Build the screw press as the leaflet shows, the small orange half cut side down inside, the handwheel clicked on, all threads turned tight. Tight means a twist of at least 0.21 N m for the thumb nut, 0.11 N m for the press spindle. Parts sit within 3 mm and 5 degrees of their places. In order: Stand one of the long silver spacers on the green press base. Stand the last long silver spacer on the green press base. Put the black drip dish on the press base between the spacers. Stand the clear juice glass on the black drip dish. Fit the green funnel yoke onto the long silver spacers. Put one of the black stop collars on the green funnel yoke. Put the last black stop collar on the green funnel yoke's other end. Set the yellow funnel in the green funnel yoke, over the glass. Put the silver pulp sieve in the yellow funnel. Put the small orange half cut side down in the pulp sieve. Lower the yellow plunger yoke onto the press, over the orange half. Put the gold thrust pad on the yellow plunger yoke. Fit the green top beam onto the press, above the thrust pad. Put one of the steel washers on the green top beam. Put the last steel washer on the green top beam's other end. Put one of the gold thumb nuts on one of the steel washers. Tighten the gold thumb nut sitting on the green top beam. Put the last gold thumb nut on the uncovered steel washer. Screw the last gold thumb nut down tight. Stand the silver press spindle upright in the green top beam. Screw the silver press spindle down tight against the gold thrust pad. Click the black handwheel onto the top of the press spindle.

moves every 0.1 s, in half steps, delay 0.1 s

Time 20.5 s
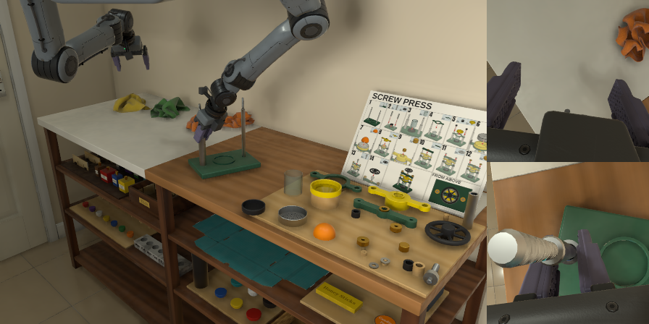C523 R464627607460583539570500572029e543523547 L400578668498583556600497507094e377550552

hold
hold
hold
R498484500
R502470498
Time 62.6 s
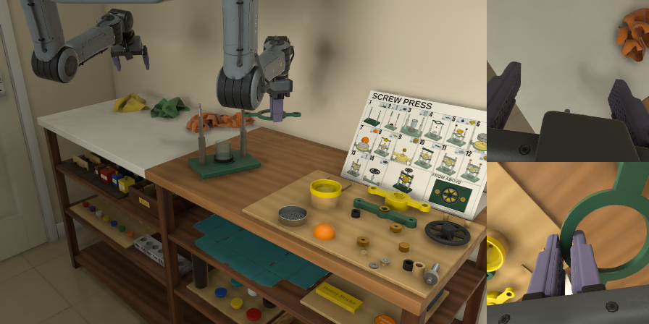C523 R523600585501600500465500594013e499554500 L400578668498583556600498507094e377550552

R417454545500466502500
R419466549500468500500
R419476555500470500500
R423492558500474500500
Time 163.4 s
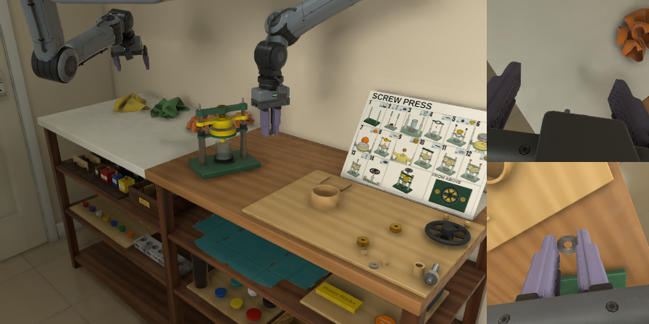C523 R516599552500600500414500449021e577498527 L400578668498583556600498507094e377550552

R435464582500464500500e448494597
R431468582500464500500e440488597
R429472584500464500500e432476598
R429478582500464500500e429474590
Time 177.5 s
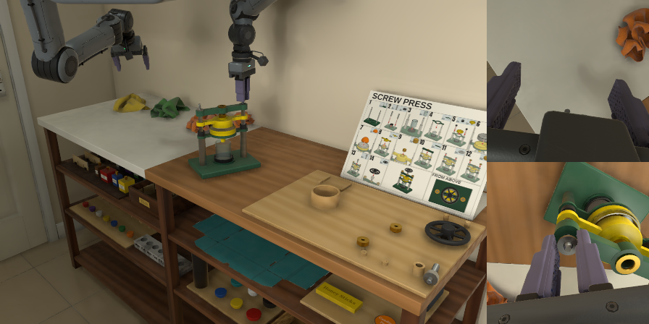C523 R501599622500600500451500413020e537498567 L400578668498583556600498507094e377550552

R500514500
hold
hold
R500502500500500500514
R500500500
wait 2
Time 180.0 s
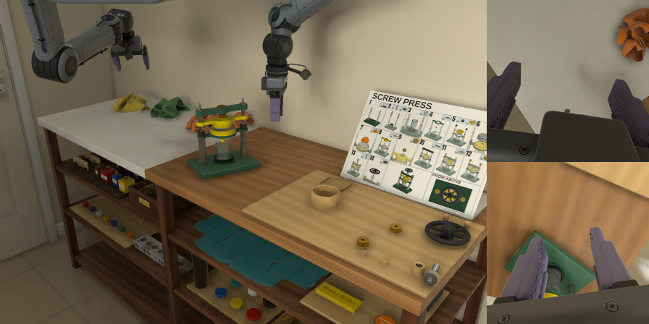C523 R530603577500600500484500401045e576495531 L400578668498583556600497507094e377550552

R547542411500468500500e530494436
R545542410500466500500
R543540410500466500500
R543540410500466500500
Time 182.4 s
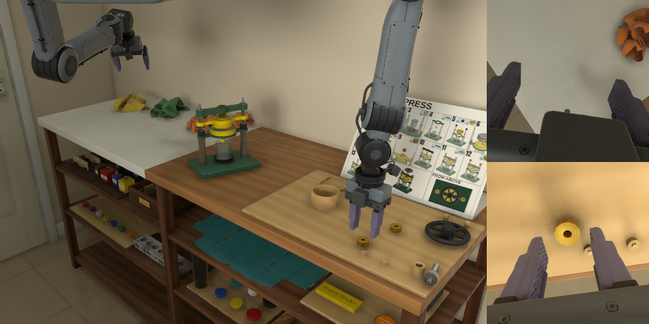C523 R574644485500600500572500430045e583499487 L400578668498583556600497507094e377550552

R498528502
R500528502
R500526500
R498522498
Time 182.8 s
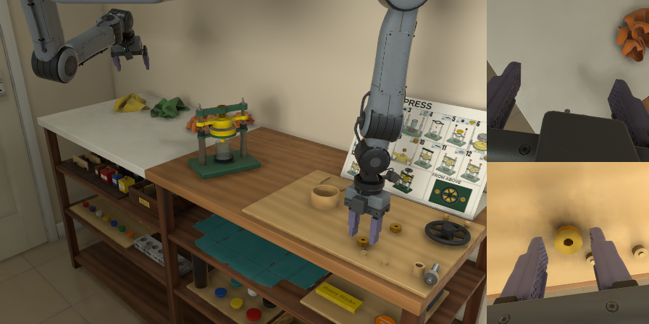C523 R574650485500600500572500430045e581505489 L400578668498583556600498507094e377550552

R498512500
hold
R502500500
R500500500500500500460
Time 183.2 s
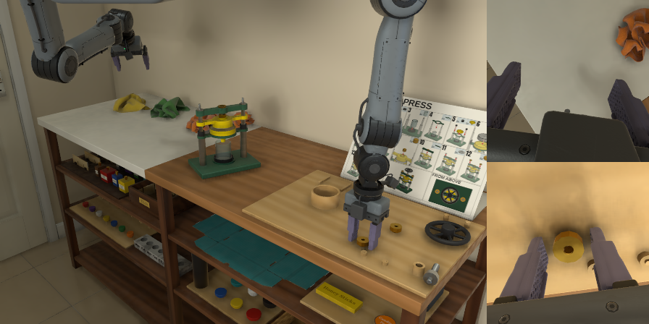C523 R574652485500600500572500430045e580507489 L400578668498583556600497507094e377550552

R500500500500500500460
R500500500500500500460
hold
R500500500500500500466
hold
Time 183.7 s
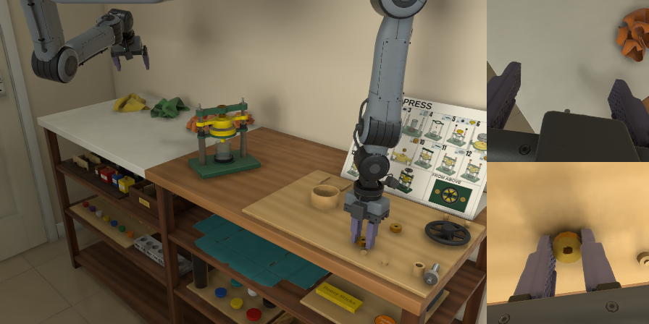C523 R574652485500600500572500430028e580507489 L400578668498583556600497507094e377550552

hold
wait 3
R500488500
R498476502
R489468511500494500500
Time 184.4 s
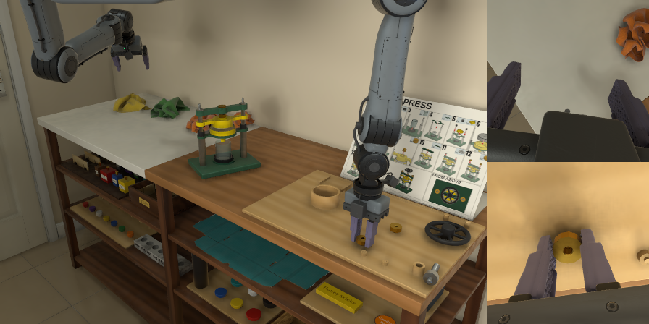C523 R574649485500600500572500430028e581504489 L400578668498583556600497507094e377550552

R472466528500488500500
R453460547500482500500
R440456561500476500500
R434454566500472500500
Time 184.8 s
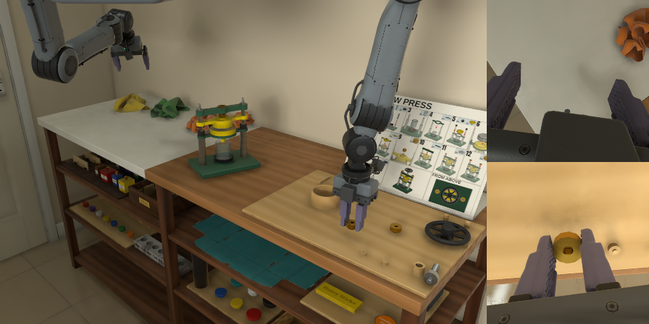C523 R565641495501600500581499441028e584497488 L400578668498583556600497507094e377550552

R430454570500470502500
R430456570500468502500
R432456570500468500500
R430456570500466500500e500502536
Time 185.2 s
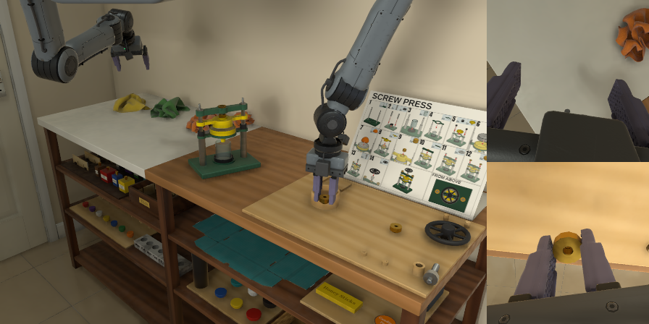C523 R549631510500600500592500462028e585495491 L400578668498583556600498507094e377550552

R430456568500466500500e499504544
R432454568500466500500
R432452568500464500500
R434450568500464500500
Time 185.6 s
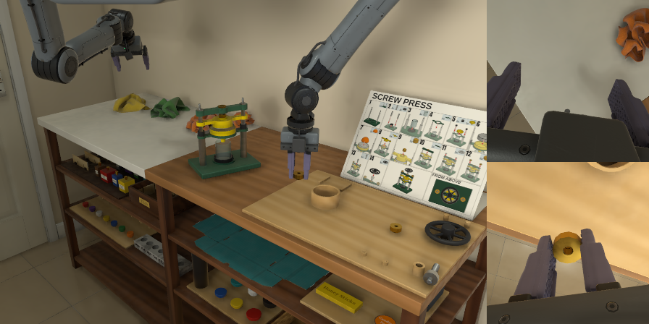C523 R534620525500600500599500488028e584496501 L400578668498583556600498507094e377550552

R434448568498464500500
R436448570498464500500
R438450573500464500500
R440456575500464500500e469504592
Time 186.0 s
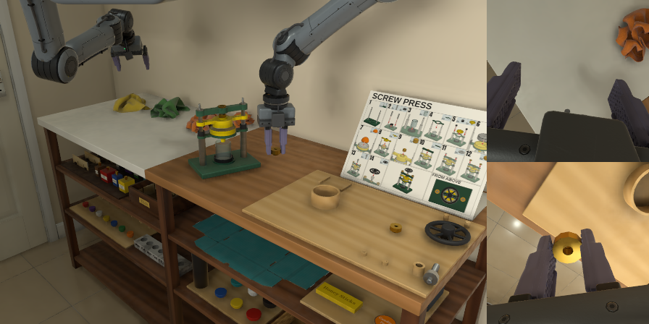C523 R520609541500600500599500516028e580499517 L400578668498583556600498507094e377550552

R438462577498464500500e458504600
R435466580498466500500e450502599
R433468578500466500500e447500593
R433470580500468500500e443496587
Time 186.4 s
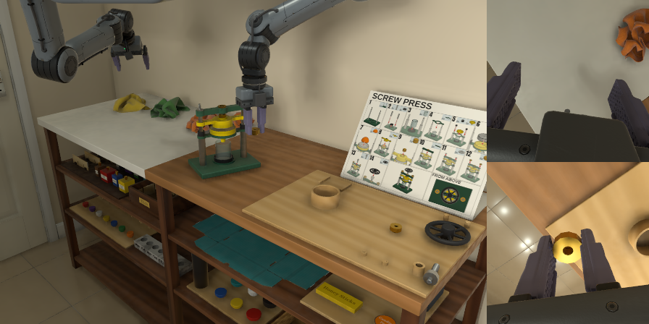C523 R506601558500600500591500542028e570499539 L400578668498583556600498507094e377550552

R433474580500468500500e437494583
R433474582500468500500
R433474580500470500500
R433474580500472500500
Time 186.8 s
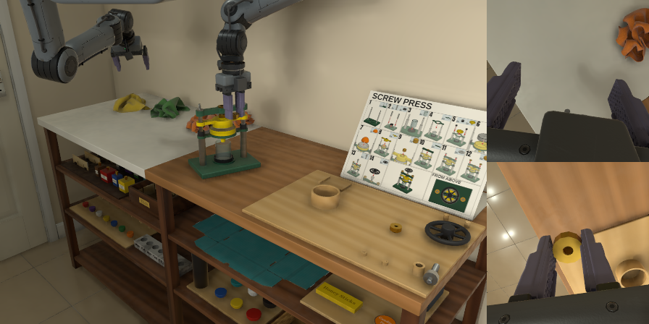C523 R491595576500600500578500562028e555497556 L400578668498583556600498507094e377550552

R431478580500476500500
R431480580502484500500e423474558
R431482580e419466555
R435486578e421476544
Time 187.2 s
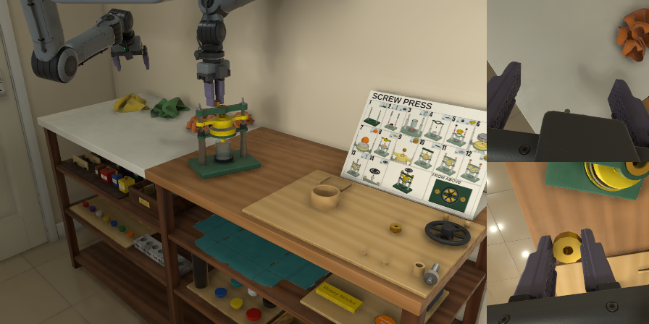C523 R476591594500600500570500571028e538492569 L400578668498583556600498507094e377550552

R442494571500500500500
R457504552
R474512531
R489510513
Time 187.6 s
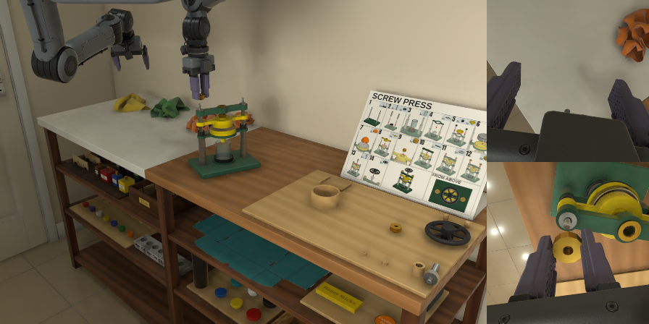C523 R466591605500600500570500571028e524492573 L400578668498583556600498507094e377550552

hold
hold
hold
R500508500
R500518500500500502500
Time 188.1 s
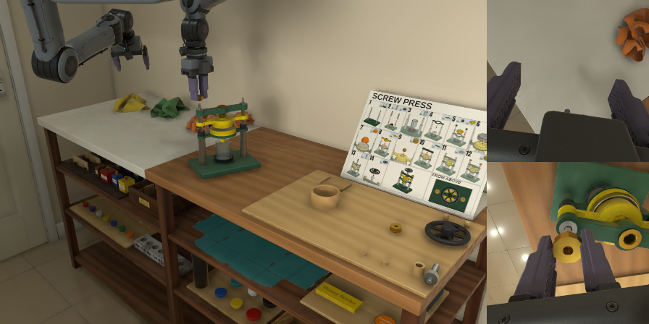C523 R466592606500600500570500571028e523492573 L400578668498583556600497507094e377550552

R500520500
R500518500
R498518502
R500518500
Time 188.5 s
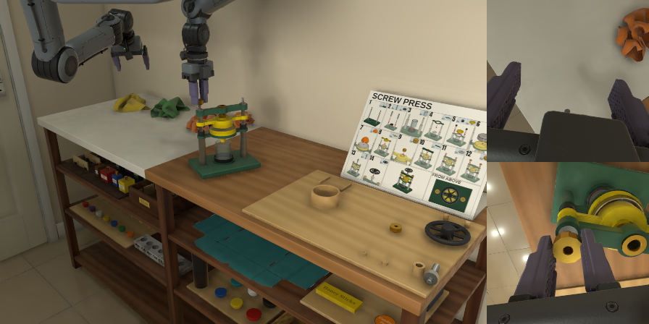C523 R465596606499600500570500571028e523495573 L400578668498583556600497507094e377550552

hold
R500504500
hold
hold
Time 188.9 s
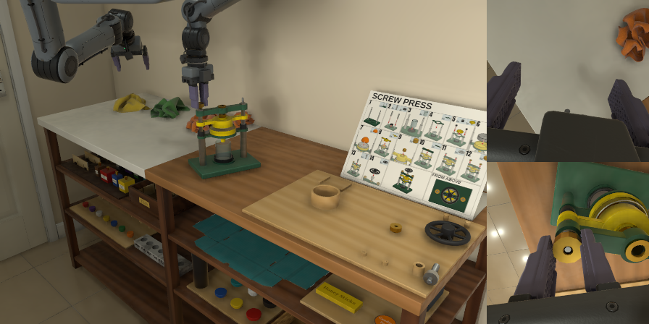C523 R466598606500600500570500571028e522496573 L400578668498583556600497507094e377550552

R500500500500542500500
R500502500500586500500
R500502500500600500500
R500502500500602500500
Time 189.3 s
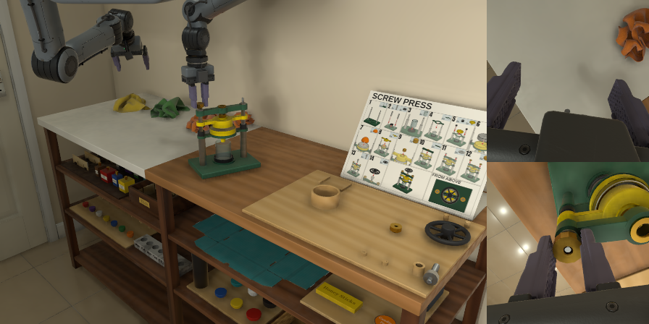C523 R466598606500600500596500528028e523500571 L400578668498583556600497507094e377550552

R500502500500602500500
R500502500500602502500e500510496
R500502500500602502500e500500500
R500502500500602500500e500500500
